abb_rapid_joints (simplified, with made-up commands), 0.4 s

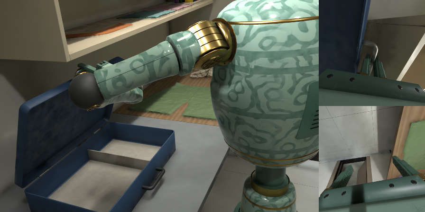R joints -1 6 16 120 35 -122 76, 360 -410 183, 27 -32 -91, 77 64 0, 110. L joints 50 74 -79 122 -9 -114 57, 471 448 462, 77 53 34, -29 -19 94, 10. Torso joints 468. Base. Camera -601 719 748, 81 -43 -39, -50 -86 -9
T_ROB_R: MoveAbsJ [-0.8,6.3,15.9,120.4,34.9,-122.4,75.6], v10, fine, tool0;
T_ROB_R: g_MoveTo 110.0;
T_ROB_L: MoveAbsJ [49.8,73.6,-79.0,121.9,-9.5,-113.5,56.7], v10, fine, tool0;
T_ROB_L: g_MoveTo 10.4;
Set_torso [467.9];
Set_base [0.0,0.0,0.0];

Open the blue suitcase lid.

T_ROB_R: MoveAbsJ [-0.6,6.3,15.7,120.2,34.8,-122.5,75.7], v10, fine, tool0;
T_ROB_L: MoveAbsJ [50.5,72.8,-78.9,119.0,-10.3,-111.1,57.1], v30, fine, tool0;
T_ROB_L: g_MoveTo 7.4;
Set_base [0.1,0.0,0.0];
